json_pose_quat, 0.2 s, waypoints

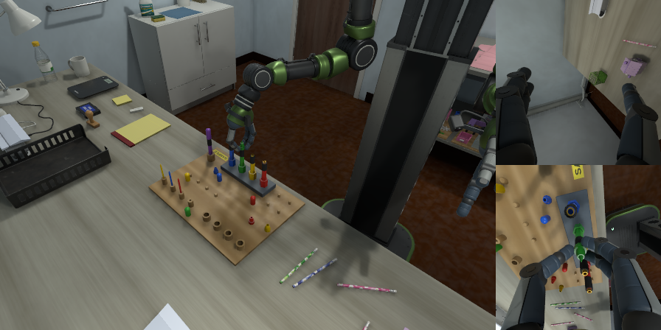R 393 -386 144, -1 0 -100, -97 24 1, 10, tips 0 -14 146, 12 13 147, -12 14 147. L 545 222 406, 86 0 -51, -51 0 -86, 126, tips 0 75 145, 12 -74 147, -12 -74 147. Base. Camera 1047 142 775, -60 -46 -65, -60 80 -1
{"right": {"position": [0.393, -0.386, 0.144], "rotation": [0.003, 0.616, -0.788, -0.004], "gripper": 0.010, "thumb": [0.000, -0.014, 0.146], "index": [0.012, 0.013, 0.147], "middle": [-0.012, 0.014, 0.147]}, "left": {"position": [0.545, 0.222, 0.406], "rotation": [0.349, -0.615, 0.614, -0.349], "gripper": 0.126, "thumb": [0.000, 0.075, 0.145], "index": [0.012, -0.074, 0.147], "middle": [-0.012, -0.074, 0.147]}, "base": [0.000, 0.000, 0.000]}

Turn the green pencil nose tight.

{"right": {"position": [0.392, -0.386, 0.144], "rotation": [0.002, 0.785, -0.619, -0.004], "gripper": 0.018, "thumb": [0.000, -0.019, 0.146], "index": [0.012, 0.018, 0.147], "middle": [-0.012, 0.018, 0.147]}, "left": {"position": [0.546, 0.222, 0.406]}}
